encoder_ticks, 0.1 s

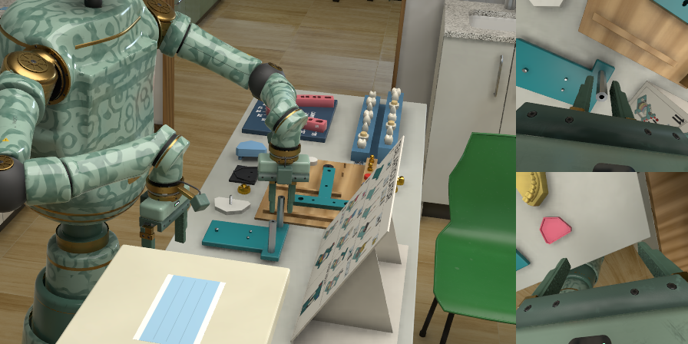R joints 70 64 -72 125 116 -113 96, 381 -278 121, 0 0 -100, 0 -100 0, 110. L joints 69 21 -73 91 106 -119 -140, 477 80 69, 0 0 -100, 91 42 0, 28. Torso joints 364. Base. Camera 1062 -1510 974, -34 83 -44, 92 40 4
2849,2774,1234,3465,3363,763,3137,110,2836,2288,1216,3080,3250,693,454,28,364,0,0,2048

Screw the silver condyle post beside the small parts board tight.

2849,2774,1234,3464,3362,763,3137,110,2862,2296,1179,3081,3256,732,775,28,364,0,0,2048
